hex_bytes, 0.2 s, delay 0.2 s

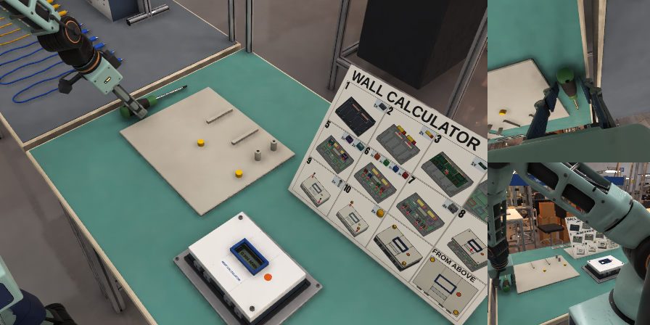R -287 763 922, 33 90 28, -64 0 77, 51. Base. Camera 790, 0 73 68, 100 0 0

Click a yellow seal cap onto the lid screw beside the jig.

7687D26E7800820811CD8800800800
